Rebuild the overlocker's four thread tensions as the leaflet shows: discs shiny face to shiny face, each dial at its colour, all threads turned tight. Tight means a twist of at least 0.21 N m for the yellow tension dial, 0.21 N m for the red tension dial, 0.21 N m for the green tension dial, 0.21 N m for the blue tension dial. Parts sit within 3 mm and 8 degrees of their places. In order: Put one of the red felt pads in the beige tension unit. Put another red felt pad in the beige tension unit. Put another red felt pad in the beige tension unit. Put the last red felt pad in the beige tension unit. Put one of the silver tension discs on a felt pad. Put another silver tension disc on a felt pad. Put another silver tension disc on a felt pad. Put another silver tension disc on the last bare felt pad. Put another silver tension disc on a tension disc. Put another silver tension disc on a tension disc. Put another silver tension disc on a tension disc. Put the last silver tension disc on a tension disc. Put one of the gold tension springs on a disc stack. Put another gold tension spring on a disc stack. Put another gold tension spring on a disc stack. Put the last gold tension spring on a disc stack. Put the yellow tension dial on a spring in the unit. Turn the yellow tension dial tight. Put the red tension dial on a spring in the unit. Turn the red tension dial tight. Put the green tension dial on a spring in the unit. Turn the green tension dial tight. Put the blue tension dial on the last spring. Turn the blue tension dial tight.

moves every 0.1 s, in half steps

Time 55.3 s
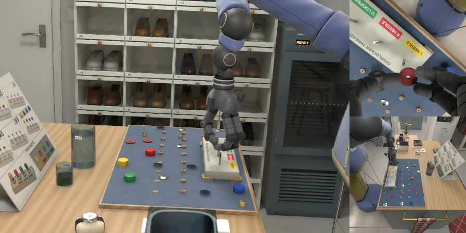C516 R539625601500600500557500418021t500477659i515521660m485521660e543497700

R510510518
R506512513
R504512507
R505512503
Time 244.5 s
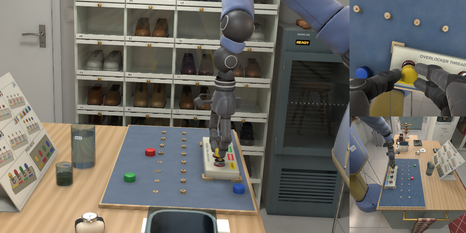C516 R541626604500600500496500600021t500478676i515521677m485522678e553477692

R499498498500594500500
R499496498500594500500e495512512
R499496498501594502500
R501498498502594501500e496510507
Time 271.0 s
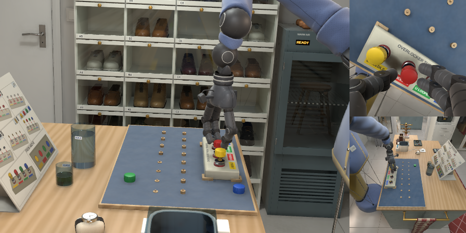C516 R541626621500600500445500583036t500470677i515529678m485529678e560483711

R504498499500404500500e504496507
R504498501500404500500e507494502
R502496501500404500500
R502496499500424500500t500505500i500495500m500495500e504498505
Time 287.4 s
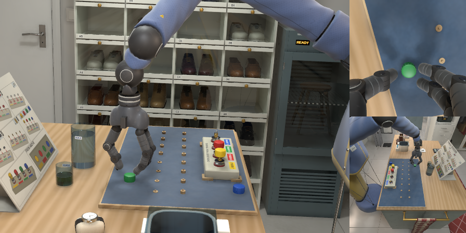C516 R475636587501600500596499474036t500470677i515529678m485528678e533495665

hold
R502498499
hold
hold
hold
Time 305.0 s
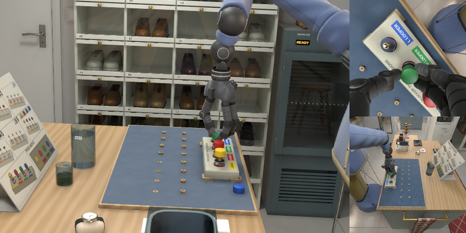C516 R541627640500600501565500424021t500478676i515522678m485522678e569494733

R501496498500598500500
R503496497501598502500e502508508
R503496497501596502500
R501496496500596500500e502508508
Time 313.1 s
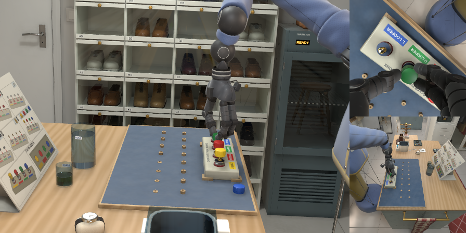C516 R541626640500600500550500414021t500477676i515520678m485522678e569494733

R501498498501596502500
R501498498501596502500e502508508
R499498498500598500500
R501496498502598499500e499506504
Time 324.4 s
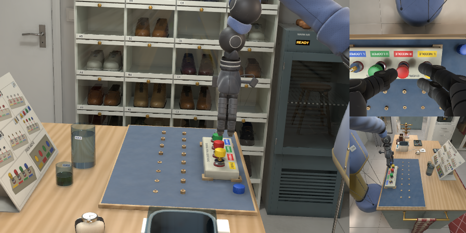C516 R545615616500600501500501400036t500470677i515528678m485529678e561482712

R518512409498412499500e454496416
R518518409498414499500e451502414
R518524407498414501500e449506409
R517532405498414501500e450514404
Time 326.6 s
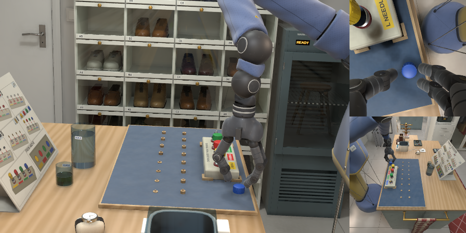C516 R552637575500600500594500465036t500470677i515528678m485529678e535491664

R501522498
R502522499
R504516499
R503510497
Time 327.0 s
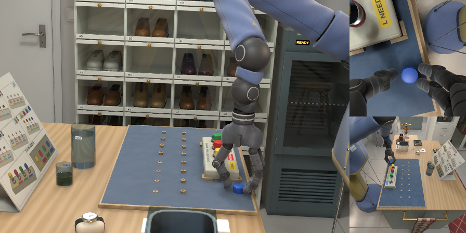C516 R552642575500600500594500465036t500470677i515528678m485529678e533494663

R501504498
hold
hold
Rt500505499i500496500m500496500
Rt500506499m500495500
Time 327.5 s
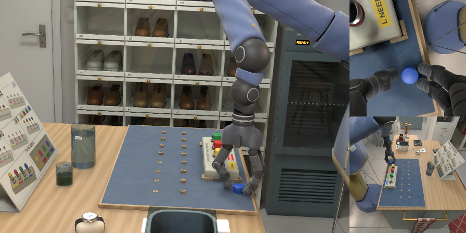C516 R552642575500600500594500465033t500472677i515527678m485527678e533495663

Rt500506500i500496500
Rt500504500i500496500m500495500
Rt500504500i500496500m500495500
Rt500499500i500496500m500501500
Rt500504499i500498499m500498499
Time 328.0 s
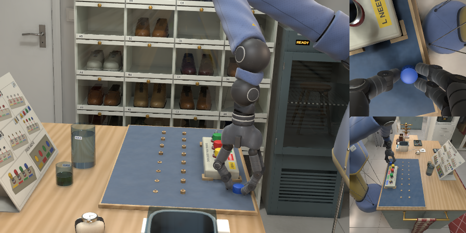C516 R552642575500600500594500465025t500476677i515523678m485523678e533495663

Rt500511496i500493498m500492497
Rt500518493i500489496m500487496
Rt500514495i500491497m500490497
Ri500490497m500489497
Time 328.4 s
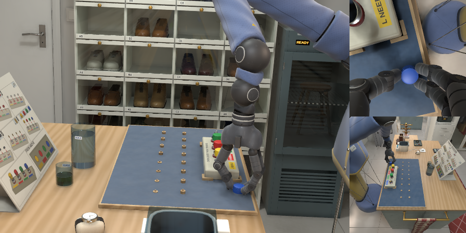C516 R552642575500600500594500465022t500478676i515523678m485523678e533495663

hold
Rt500513495i500489496m500488496
Rt500514495
hold
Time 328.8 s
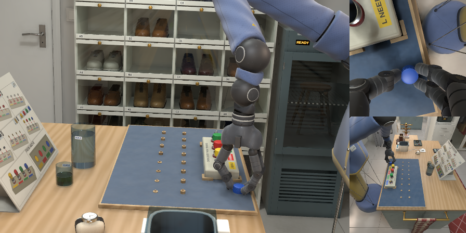C516 R552642575500600500594500465022t500478676i515522678m485523678e533495663

Rt500515495i500489496m500487496
R501488498i500488496
R502478499500496500500t500515494
R502464508500488500500t500516494
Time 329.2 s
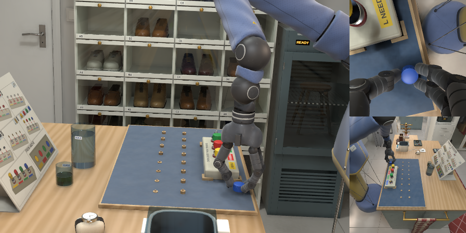C516 R552640575500600500594500467022t500478676i515522677m485522678e534494664

R500452521500476500500e529462535
R497444545500458500500
R497442566500442500500t500518493i500486495m500485495
R495448581502430499500e552462595
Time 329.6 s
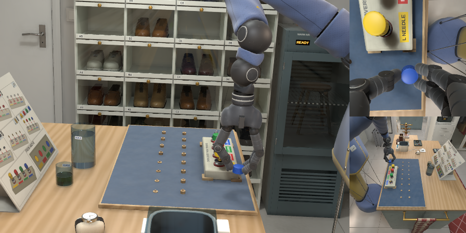C516 R551629584500600499600500496022t500478676i515522677m485523678e542485676

R493454588502424499500e557466598
R494460585502420499500e555476598
R494466583502420499500e554484596
R493472581502422499500e554490590
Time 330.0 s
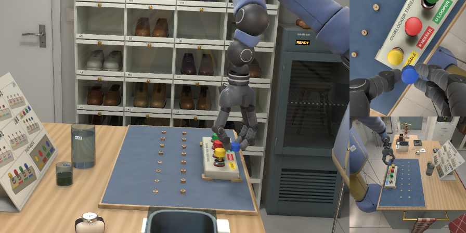C516 R550621604500600500585500552021t500478676i515522677m485522678e555479697

R495474579502424499500e556494588
R496478578502426499500e555498586
R496480578500426500500e556504583
R493482581500426500500e561508584
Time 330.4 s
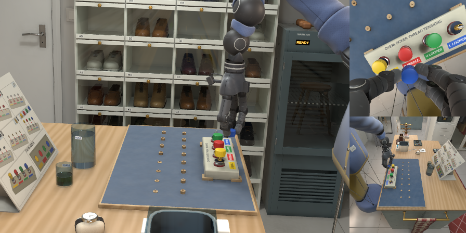C516 R548616622500600499544501590021t500478676i515522677m485522678e567478716

R494484585502428499500e560514582
R495486587502430499500e564520581
R495490593502434499500e567524584
R493496594502442501500e563538585
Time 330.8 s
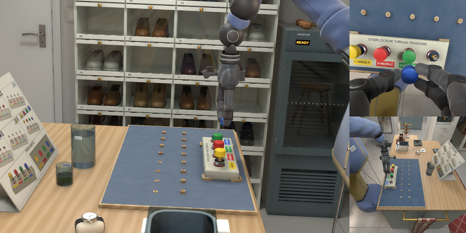C516 R547614642500600499493501600021t500478676i515522677m485522678e582482735

R494506583502460501500e544564585
R495514566502478499500e529564569
R495518539502490499500
R498516515
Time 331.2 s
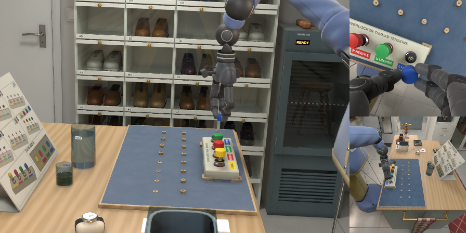C516 R545616657500600499473501596021t500478676i515522677m485522678e589492748

R502508501
hold
hold
hold
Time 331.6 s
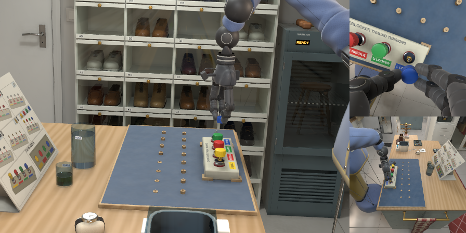C516 R545618658500600500473500596021t500478676i515522677m485522678e589493749

R492504494
R484508490
R484514490
R489518493
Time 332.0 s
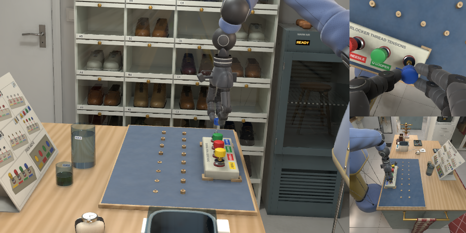C516 R543620656501600500473500596021t500478676i515522677m485522678e586494747

R494518495
R497516497
R499510498
R501506498
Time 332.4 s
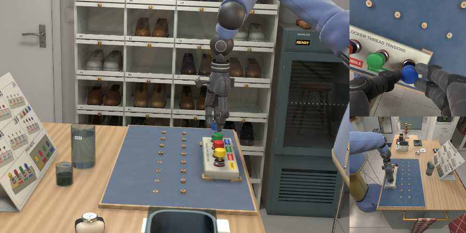C516 R541624656500600500473500596021t500478676i515522677m485522678e583496746

R503504497
R501504498
R501506498
R501508498
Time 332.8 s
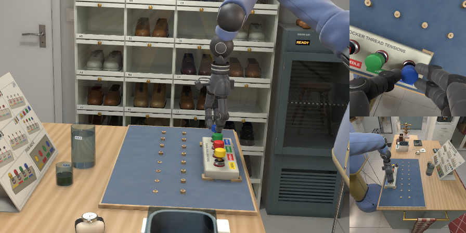C516 R541626656500600500473500596021t500478676i515522677m485522678e582497746

R501506498
R501500498
hold
hold
R501500498500522500500e502502501
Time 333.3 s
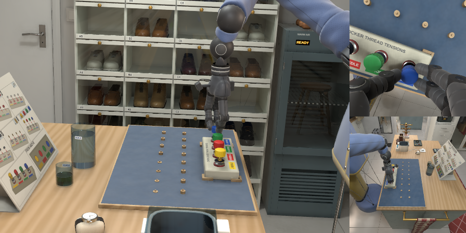C516 R542626656500600500473500596021t500478676i515522677m485522678e582498746

R499500498501548502500
R499500498501572502500e504508507
R499500498500588500500
R499500498500596500500e500512508
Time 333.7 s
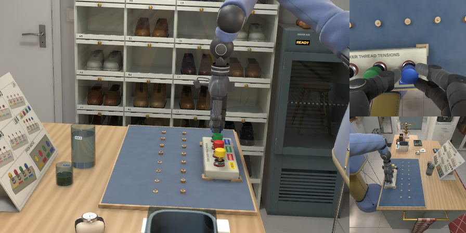C516 R541627656500600500522500598021t500478676i515522677m485522678e582498746

R499500498500598500500e502508508
R499500498501598502500
R502500499501598502500e505510511
R502500499501598502500
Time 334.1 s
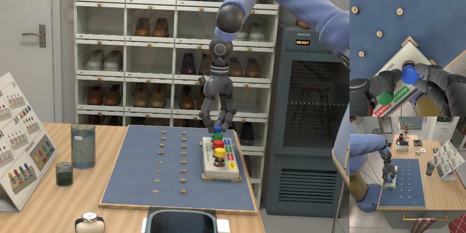C516 R541627657500600500581500559021t500478676i515522677m485522678e582499747

R502500499500598500500e502510508
R502500499500598500500
R502500499500598500500e504510507
R504500499500598500500
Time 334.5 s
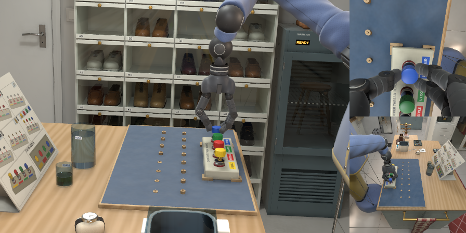C516 R541627657500600500600500490021t500478676i515522677m485522678e582500748

R503500497502598501500
R503500497502598501500e500508506
R503500497500598500500
R503500497500598500500e505510509
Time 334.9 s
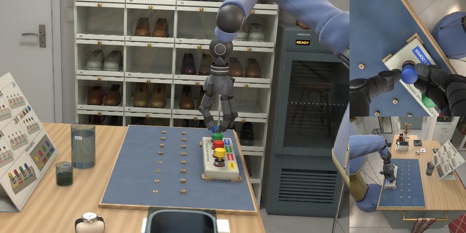C516 R541627658500600500568500426021t500478676i515522677m485522677e582501749

R503500497500598500500
R505500496501598502500e502508506
R503500497501598502500
R503500495500598500500e502508506
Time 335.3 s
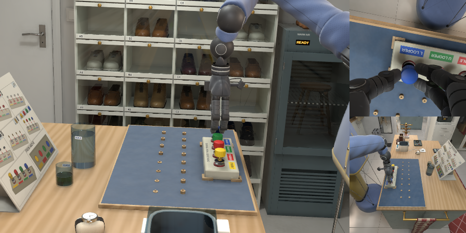C516 R541627658500600500502500400021t500478676i515521677m485522677e582502749

R503500495500600500500
R503500495500598500500e501508504
R503500495500598500500
R503500495500598500500e501508504
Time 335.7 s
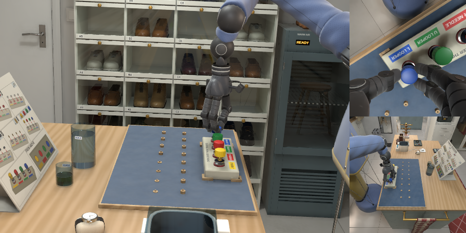C516 R542627657500600500435500424021t500478676i515521677m485522677e582502749

R503500495500598500500
R502500493500600500500e501508504
R500500494500592500500
R501500496500558500500
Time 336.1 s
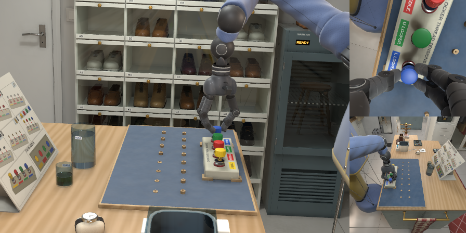C516 R542627657500600500401500485021t500478676i515521677m485522677e582503749

hold
hold
hold
R501500496500498500500t500509497i500494498m500493498
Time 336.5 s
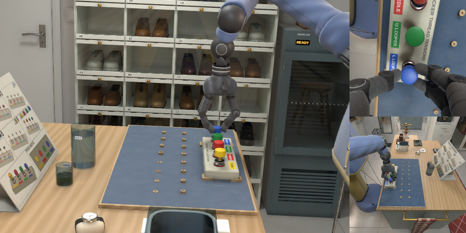C516 R542627657500600500400500494021t500478676i515521677m485522677e582503750

R501500496500496500500t500499500i500499500m500499500
R501500496500494500500t500499500i500501500m500501500
R501500498500492500500t500498500i500503500m500503500
R503500497500486500500t500497500i500504500m500504500
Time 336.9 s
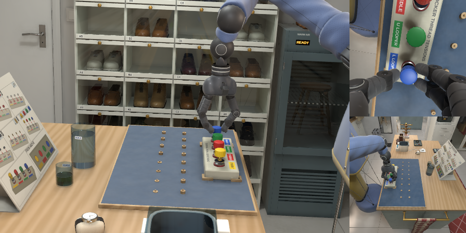C516 R542627657500600500401500489026t500475677i515523677m485524678e582503750

R501500498500474500500t500497500i500505500m500504500
R502498499500444500500t500497500i500503500m500503500e505498503
R502496499500418500500
R502496499500408500500t500498500i500501501e506500505
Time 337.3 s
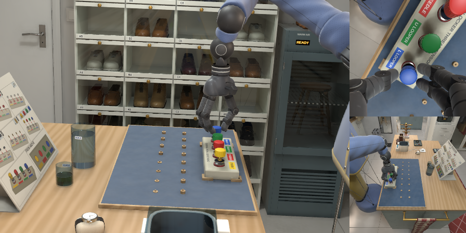C516 R542627657500600500416500445033t500471677i515527677m485527678e582503749

R500498500500406500500i500502501m500501501
R500496500500404500500e506502505
R500496500500404500500m500501500
R499496498500404500500e505500503
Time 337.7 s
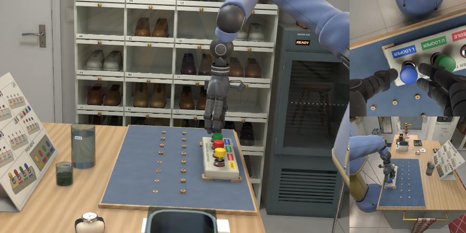C516 R541627658500600500473500404035t500470677i515528678m485528678e582502749

R499498498500404500500
R499496498500404500500e502498501
R499496496500404500500
R501496496500404500500e502500501
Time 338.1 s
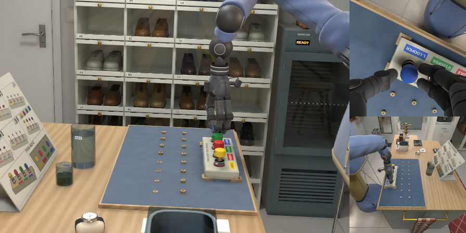C516 R541627657500600500544500410035t500470677i515528678m485528678e582501749

R501498496500404500500
R501498496500406500500e503500503
R501498496500406500500
R501496496500404500500e502498501
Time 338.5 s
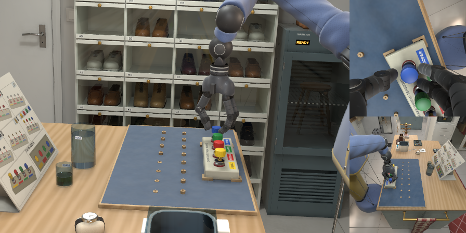C516 R541627657500600500592500461035t500470677i515528678m485528678e582500748

R501498496500404500500
R503498495500404500500e503498503
R503498497500404500500
R503496497500404500500e505498503
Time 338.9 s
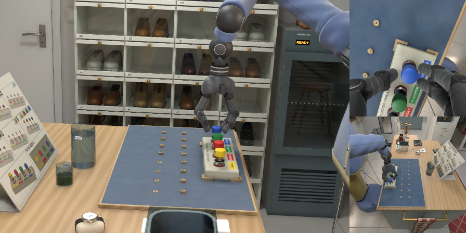C516 R541627657500600500595500532035t500470677i515528678m485528678e582499747

R503496495500404500500
R503496495500404500500e502500501
R503496497500406500500
R503496497499404498500e502500501
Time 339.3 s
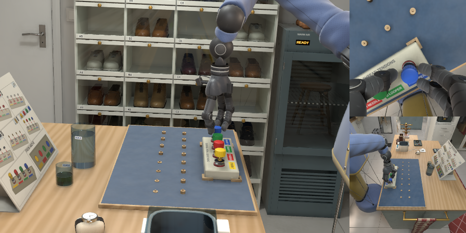C516 R541626656500600500551500586035t500470677i515528678m485528678e582498747

R503498497499404498500
R503498497500404500500e504502505
R506498498498406501500e509498503
R506496498498404501500
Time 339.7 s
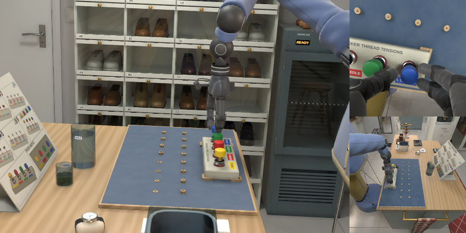C516 R541626656500600500481500598035t500470677i515528678m485528678e582497746

R504496499500404500500
R504498499500404500500e503502503
R503498497500404500500
R504496499500404500500e506500505
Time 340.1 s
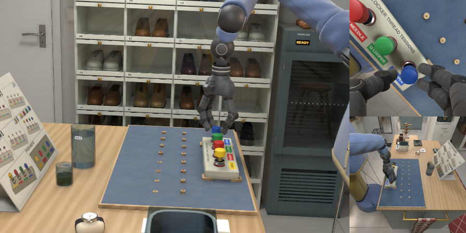C516 R542626656500600500421500561035t500470677i515528678m485528678e582496746

R502496499500426500500t500505500i500495500m500496500
R502496499500460500500e503516511
Rt500505500i500495500m500496500e501528516
R501498498500502500500t500505500i500495500m500496500e498530515
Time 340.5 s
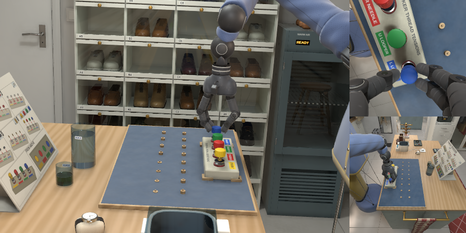C516 R542626657500600500407500538027t500475677i515524678m485525678e583498747

R501498498500510500500t500505500i500495500m500496500e500522513
R501498498500520500500t500500499i500495500m500501500e500514508
R501498496500540500500t500505498i500497499m500498499
R501498496500570500500t500512495i500492496m500492497
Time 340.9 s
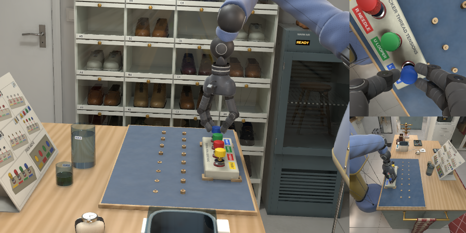C516 R542626656500600500419500558024t500476676i515521678m485524678e582501748

R501498498502590499500t500516494i500490495m500488496e499508502
R501498498502596499500t500516494i500489496m500487496
R501498498501596502500t500518493i500487495m500485495e503506503
R501496498501598502500
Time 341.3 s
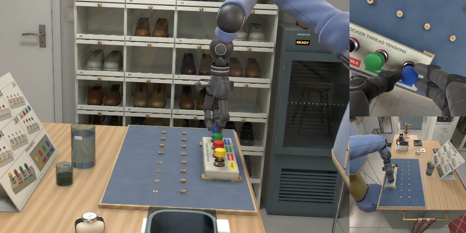C516 R541626656500600500477500597021t500478676i515521677m485523677e581502748

R501496498500598500500e504506505
R501498498500596500500
R501496498502596499500
R503496497502598499500e499508504
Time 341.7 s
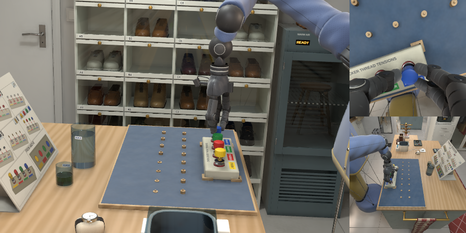C516 R541626657501600500548500588021t500478676i515521677m485523677e581503749

R503498497501598502500
R503496497501596502500e504506507
R503496497500596500500
R503498495500596500500e504508505
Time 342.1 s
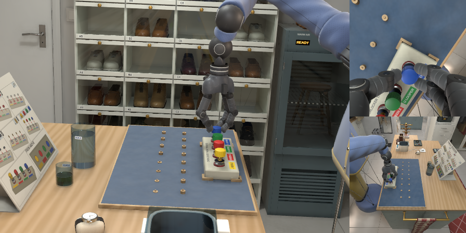C516 R540627657500600500594500533021t500478676i515521677m485523677e581504749

R503498497500596500500
R503496495500596500500e504508505
R503498495500596500500
R503498495501598502500e504506507
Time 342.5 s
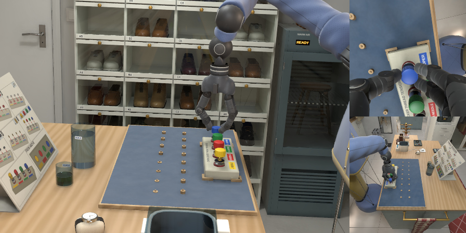C516 R541627658500600500593500462021t500478676i515521677m485523677e582505750

R503496495501598502500
R503498495502594499500e501504504
R501498496500590500500e506492500
R500496494500590500500
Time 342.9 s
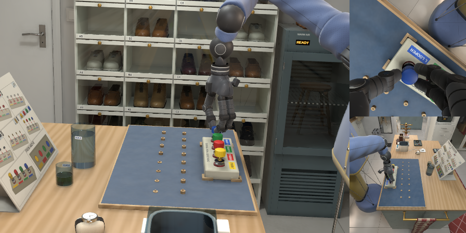C516 R541627658500600500546500411021t500478676i515520677m485523677e582504750

R500496494500594500500e503502503
R501498496501596502500
R500498494501596502500e504506505
R501498496500596500500
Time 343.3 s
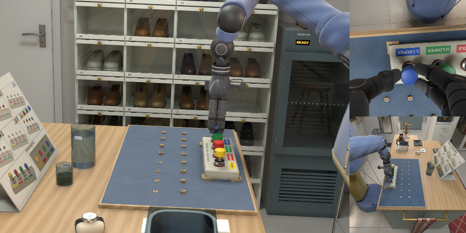C516 R542627658500600500477500403021t500478676i515520677m485523677e582504750

R499498496500598500500e502508506
R499498496501598502500
R499498496501596502500e504506505
R499498496500596500500
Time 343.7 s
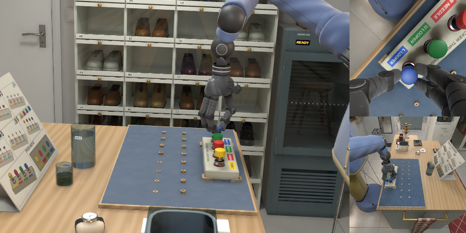C516 R542627657500600500418500443021t500478676i515520677m485523677e582504750

R499498496500596500500e501508504
R499498496501594502500
R499498498502564501500
R499498498500526500500
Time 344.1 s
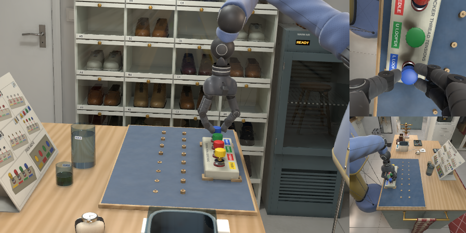C516 R542627657500600500400500495021t500478676i515520677m485523677e581505750

R499498498500506500500
hold
hold
R500498500500496500500t500515494i500490497m500487496
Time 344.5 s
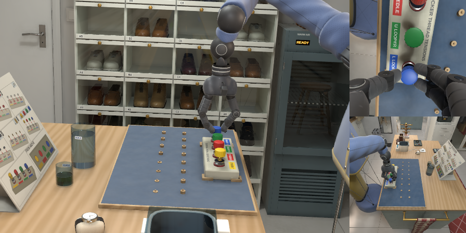C516 R542627657500600500400500496021t500478676i515520677m485523677e581505750

R500498500500494500500t500506498i500496499m500495499
R500498500501492502500t500499500i500501500m500501500
R500498500501490502500t500498500i500502500m500502500
R502498499500484500500t500498500i500503500m500503500e507498502
